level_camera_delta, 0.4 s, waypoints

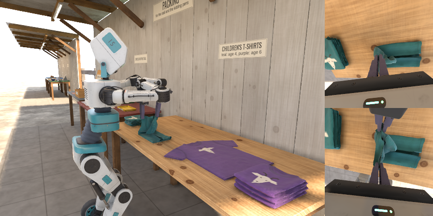R -151 358 1623, -2 98 19, 49 17 -85, 4. L -43 359 1696, -15 98 12, 48 18 -86, 4. Base. Camera 506, 0 18 98, 100 0 0

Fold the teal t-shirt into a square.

R497500507501497500498 L497500509500497500498 B500500483
